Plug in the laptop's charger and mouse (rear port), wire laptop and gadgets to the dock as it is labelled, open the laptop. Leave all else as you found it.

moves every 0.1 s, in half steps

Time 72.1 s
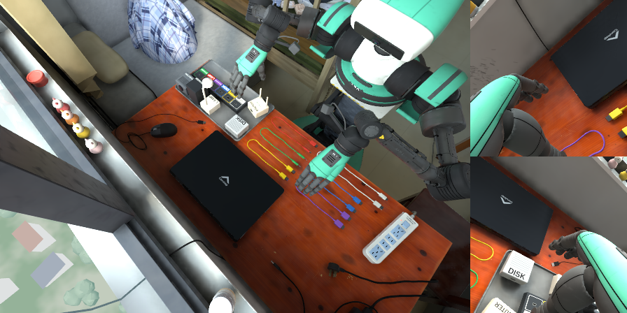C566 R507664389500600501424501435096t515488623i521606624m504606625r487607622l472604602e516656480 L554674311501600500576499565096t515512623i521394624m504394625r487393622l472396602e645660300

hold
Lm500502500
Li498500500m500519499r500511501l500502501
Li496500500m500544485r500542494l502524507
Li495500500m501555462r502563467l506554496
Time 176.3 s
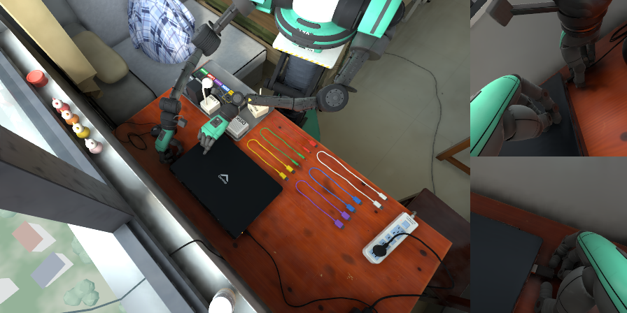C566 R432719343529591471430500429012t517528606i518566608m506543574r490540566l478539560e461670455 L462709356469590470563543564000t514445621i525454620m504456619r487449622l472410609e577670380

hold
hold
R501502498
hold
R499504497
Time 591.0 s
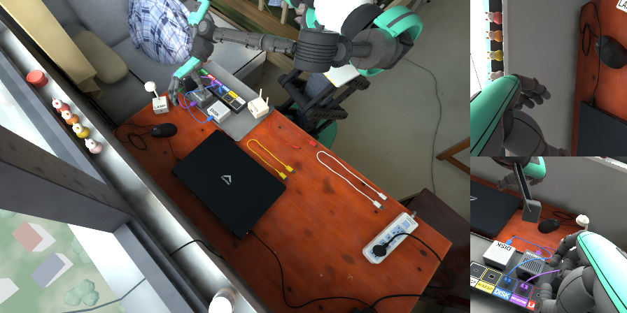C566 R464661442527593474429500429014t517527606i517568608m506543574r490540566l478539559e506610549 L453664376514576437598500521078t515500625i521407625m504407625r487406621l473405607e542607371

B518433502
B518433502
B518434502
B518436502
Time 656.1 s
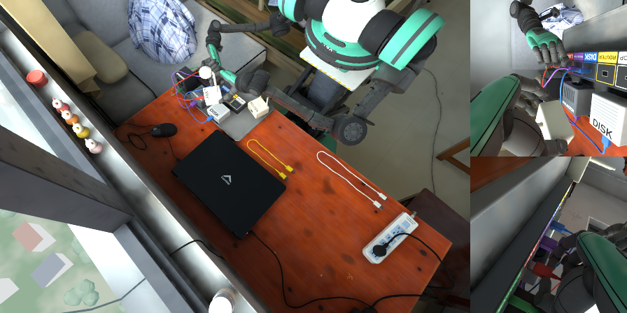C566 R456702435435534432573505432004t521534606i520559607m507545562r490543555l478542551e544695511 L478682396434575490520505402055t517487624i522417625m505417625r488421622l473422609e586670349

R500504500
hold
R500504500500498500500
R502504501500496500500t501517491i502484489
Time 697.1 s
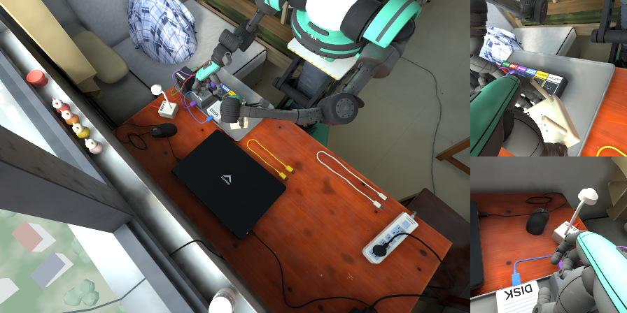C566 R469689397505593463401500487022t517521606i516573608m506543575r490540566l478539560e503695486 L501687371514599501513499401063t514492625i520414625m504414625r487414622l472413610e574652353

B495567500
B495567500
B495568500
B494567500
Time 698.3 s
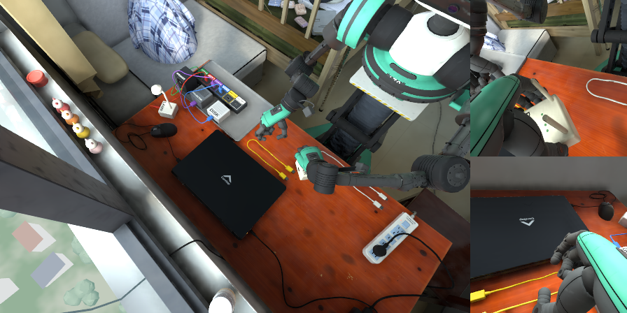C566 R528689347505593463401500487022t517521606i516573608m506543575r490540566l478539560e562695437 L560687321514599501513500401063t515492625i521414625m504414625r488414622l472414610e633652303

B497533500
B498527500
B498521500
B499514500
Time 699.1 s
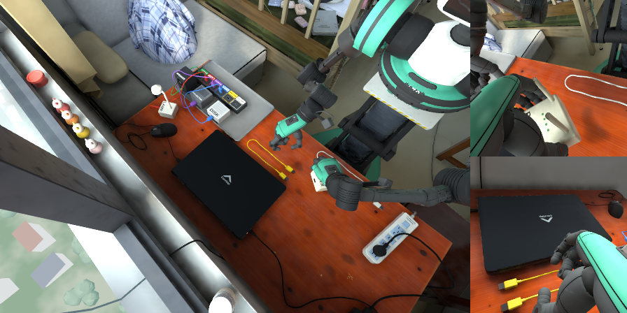C566 R538689339505593463401500487022t517521606i516573608m506543575r490540566l478539560e572695428 L571687313514599501513499401063t515492625i521414625m504414625r488414621l472415610e644652294

hold
hold
hold
hold
R500502500 Lt503441477i499536493l502498499
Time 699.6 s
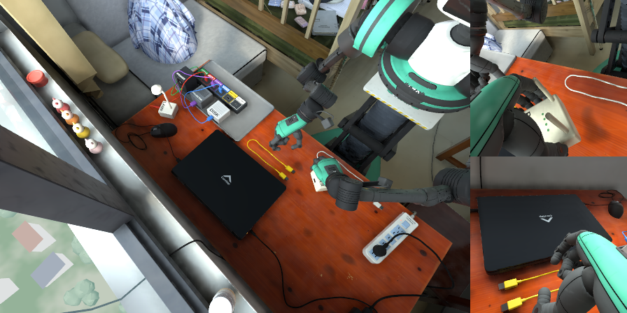C566 R538689338505593463401500487022t517521606i516573608m506543575r490540566l478539560e572695428 L571687312514599501513499401063t515492625i521414625m504414625r488414621l472415610e644652294

R503522499
R505544497
R506568495
R506578495
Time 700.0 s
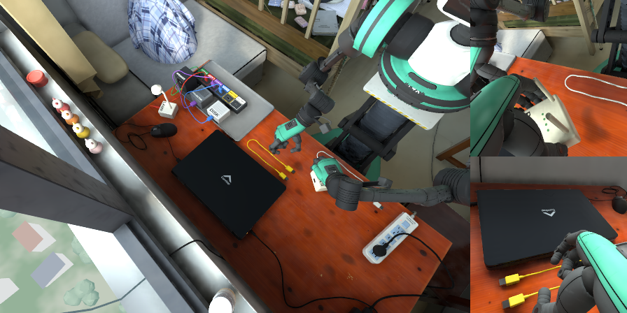C566 R539697338505593463401500487022t517521606i516573608m506543575r490540566l478539560e576697431 L571687312514599501513499401063t514492624i521414625m504414625r488414621l472414610e644652294

R508572496
R505552497
R503526499
R502508501
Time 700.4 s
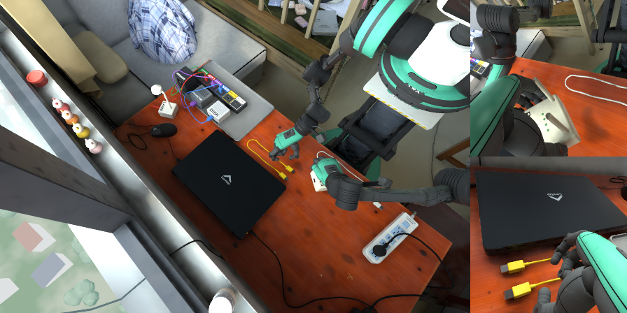C566 R540709337505593463401500487022t517521606i516573608m506543575r490540566l478539560e580698435 L571687312514599501513499401063t514492624i521414625m504414625r488414621l472414610e644652294

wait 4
R500498500
hold
R500498500
hold
hold
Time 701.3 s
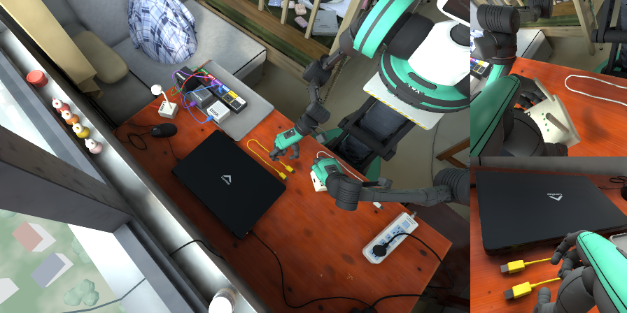C566 R540709337505593463401500487022t517521606i516573608m506543575r490540566l478539560e580698435 L571687312514599501513499401063t514492624i521414625m504414625r488414621l472414610e644652294

R507506492
R516514482
R520524475500502500500
R523530474e508504488 Lt505441477l500498499
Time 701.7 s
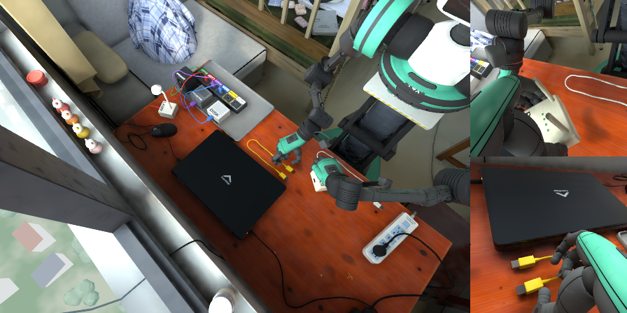C566 R543713333505593463401500488022t517521606i516573608m506543575r490540566l478539560e581699433 L571687312514599501513499401063t514492624i521414625m504414625r488414621l472414610e644652294

R515532484
R506528494
R503522499
R500516500
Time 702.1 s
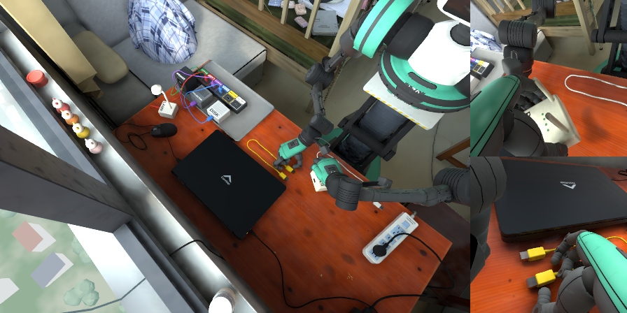C566 R545718332505593463401500488022t517521606i516573608m506543575r490540566l478539560e583700433 L571687312514599501513499401063t515492624i521414625m504414625r488414621l472415610e644652294

R500512500
R502512501
hold
Rt499500501
R500512500
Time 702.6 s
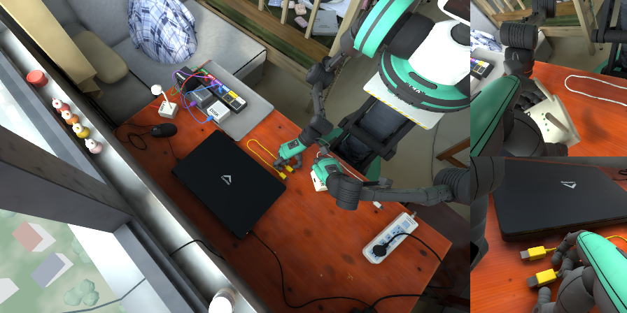C566 R545719331504593462401500488022t517521606i517573607m506543575r490540566l478539560e583700433 L571687313514599501513499401063t515492624i521414625m504414625r488414621l472415610e644652294

Ri500500501
hold
Rt499500502
R500512500500498500500
R500510500500486500500t498499502
R500510500502472501500
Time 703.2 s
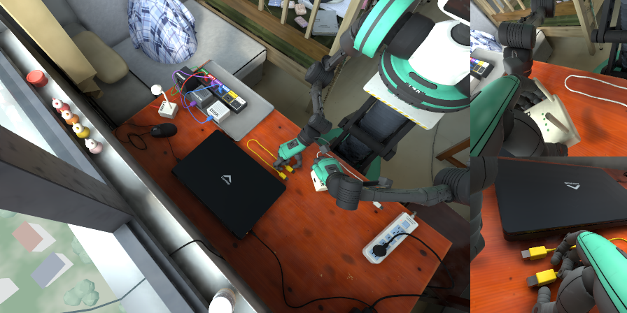C566 R545718331506592462401500484021t518522606i517572607m506543575r490540566l478539560e582699434 L571687313514599501513499401063t515492624i521414625m504414625r488414621l472415610e644652294

R499508502502464501500
R501506504502462501500
R501506504500460500500t496499501
R499504502500460500500
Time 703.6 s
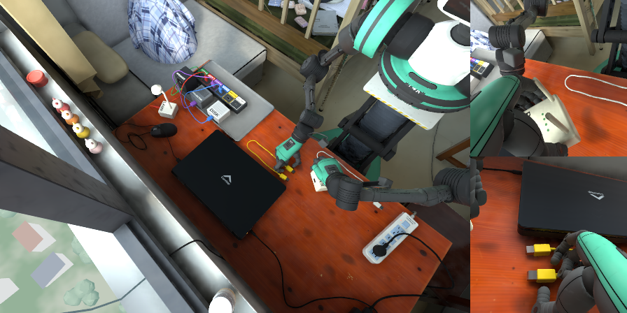C566 R545718331517593466410500455021t518522607i517572608m506543575r490540566l478539560e577696440 L571687312514599501513499401063t515492624i521414625m504414625r488414621l472415610e644652294

R499504502502460501500t496498501i500501501
R499502502502460501500t496498501
R499500502500460500500
R499500502498464499500
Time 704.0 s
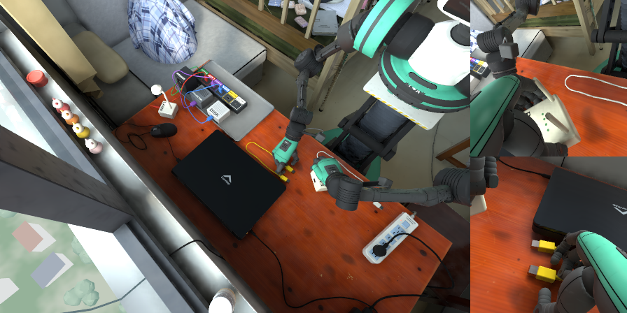C566 R546718332524593472424500435022t516521607i517573608m506543575r490540566l478539560e570691443 L571687312514599501513499401063t515492624i521414625m504414625r488414621l472414610e644652294

R499500502500478500500t497499500e478482510
R499500502500490500500t498499500i500500499
hold
hold
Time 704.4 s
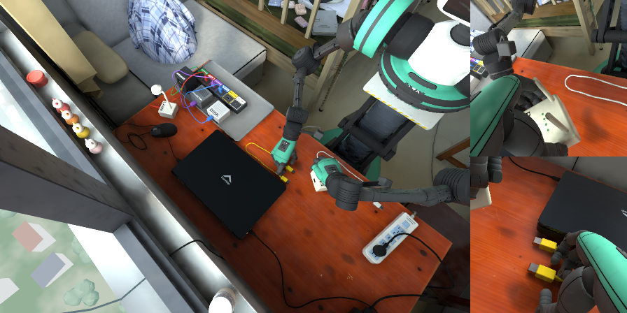C566 R546718332527593474431500427023t514521607i517573608m506543575r490540566l478539560e567689444 L571687312514599501513499401063t515492624i521414625m504414625r488414621l472414610e644652294

Rt500499500
Rt502504499i500496500
R501502503503500497500t502505499i500495500 Lm500518497r500510500l502497499
R501500503506498494500t502505500
R502500501i500495500
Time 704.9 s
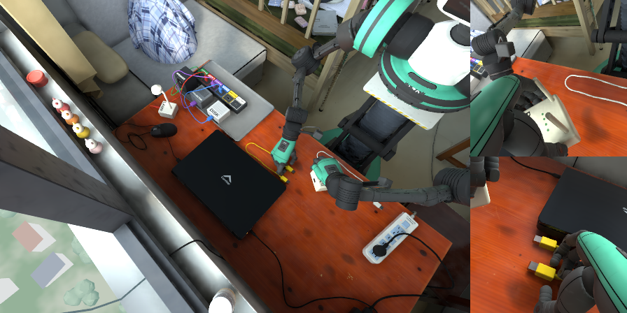C566 R546718332530593477432503427017t516525606i517569608m506543575r490540566l478539560e566689444 L571687313514599501513499401063t515492624i520414625m504414625r487414622l472413610e644652294

Ri501495500
R502500501t501502500i501495500
Rt501503499i501495500 Lr501509500l501500500
Rt500504499i500495500
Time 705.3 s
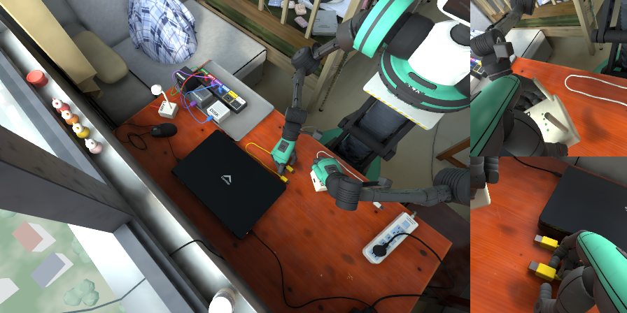C566 R546718332530593477432504427011t517527606i518563608m506543575r490540566l478539560e566689443 L571687312514599501513499401063t515492624i520414625m503414625r487414622l473413610e644652294

Rt500503500i500495500
Rt500503500i500495500
Rt500503500i500495500 Ll499500500
Rt500501500i500499500
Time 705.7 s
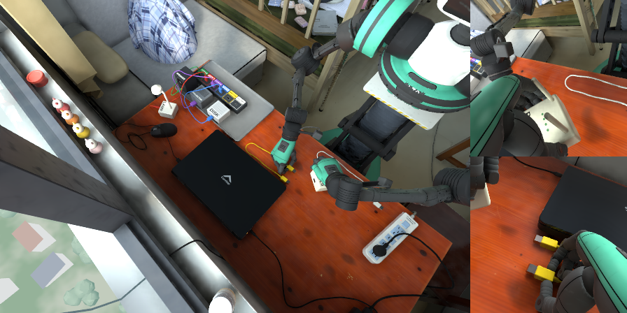C566 R546718332530593477432504427005t517531606i518558608m506543575r490540566l478539560e566688443 L571687312514599501513499401063t515492624i520413625m503413625r487414622l473413610e644652294

Rt501506497i502494496m500501498r500500499l500500499
Rt502514493i503487491m500500497r500500497l501500497
Rt502520489i504481487m500500497
Rt501515492i503484490m500500497r500500497l501501497
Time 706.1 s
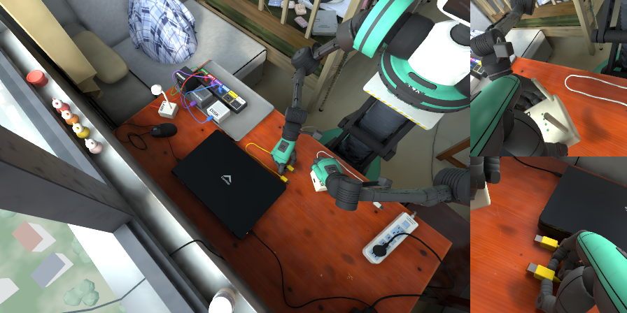C566 R546718332530593477432504427003t518533606i518558608m506543572r490540563l479539557e566689443 L571687312514599501513499401063t515492624i520413625m503414625r487414622l472413610e644652294

Rt501511494i503488492m500500497r500500497l501500498
R500500500t500507496i502491494m500500497r500500497l500500498
Rm500500497r500500497l500500498
R500500500m500500497r500500497l500500498
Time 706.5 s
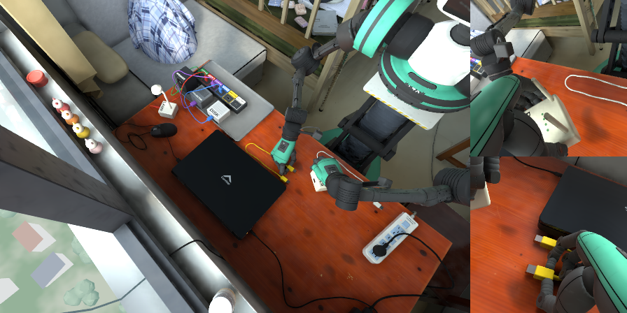C566 R546719332530593477432504427003t518533606i521558608m506543569r490540561l479540555e566689443 L571687312514599501513499401063t515492624i520413625m503413625r487414622l472413610e644652294

R500502500
Rm500500497r500501498l500501498
Rt501507496i502489494m500500497
Rt501509495i502487493m500501498l500501498
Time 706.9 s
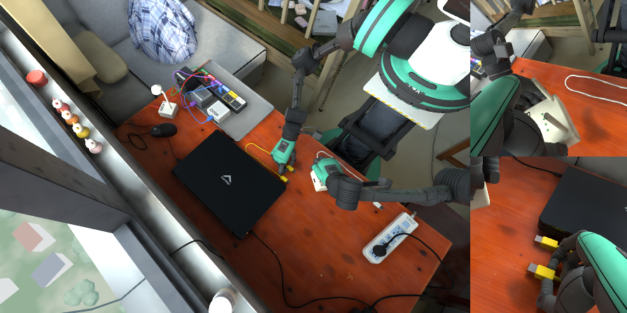C566 R546718332530593477432504427003t518533606i519559608m506544564r491541558l479541552e566689443 L571687313514599501513499401063t515492624i520413625m503413625r487414622l472413610e644652294

R500498500t502513493i503484490m500501498r499501499l500501499
R499478497500498500500t501515492i503483489m500501499l500501499
R497452491500492500500m500501499r499501499
R492438479498480499500t501510494i503487492m500501499r500501499l500501499
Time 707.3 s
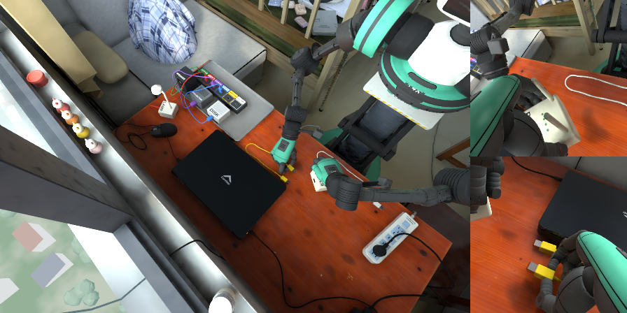C566 R546714331531593478434504425004t518533606i519559608m506545563r490542557l478542551e564688442 L571687312514599501513499401063t515492624i520413625m503413625r487414622l472413610e644652294

R487438469498468499500t500506496i501490494r500501499
R482448463498464499500r500501499
R481458461497462501500
R485466462497462501500
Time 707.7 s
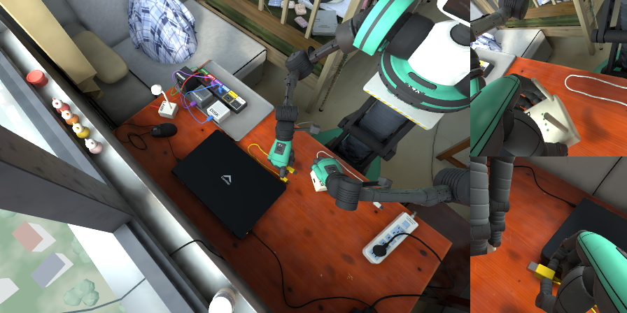C566 R543704325535592484451503413004t519533606i518559608m506546562r490543556l478543550e557683432 L571687312514599501513499401063t515492624i520413625m503413625r487414622l472413610e644652294

R486468464498462499500t499507496i502489494l500499500
R489470463496464499500t500510494i503487492m500500501
R490474464496464501500t499507496i502489494r500501500
R495478463497462501500t500510494i503487492
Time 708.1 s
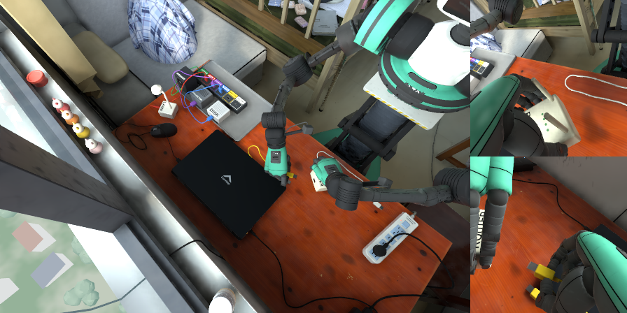C566 R540697317538592493480501402004t518533606i518559608m506546563r490543555l478542550e553678419 L571687312514599501513499401063t515492624i520413625m503413625r487414622l472413610e644652294

R497480463497462501500t500512493i503485491
R501484465497462501500t501514492i504484489
R502488467497464501500t501516491i504482488
R505490472497470501500t501518489i504480486
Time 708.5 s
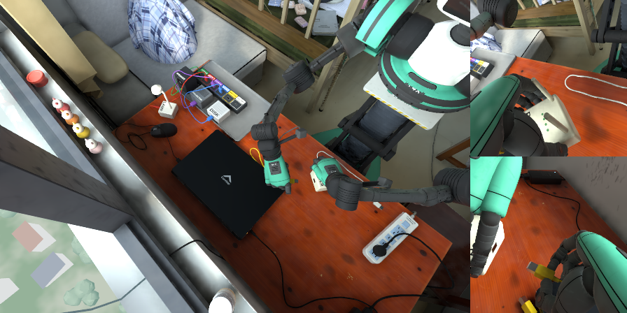C566 R540694309538592503508500400004t519533606i518559608m506546563r490543555l478542550e552671405 L571687312514599501513499401063t515492624i520413625m503413625r487414622l472413610e644652294

R504492480497478501500
R501494490498488499500t501517490i504481487
Rt500512493i503485490m500500499
R500500500t499507495i502489493m500500498r500501499l500501499
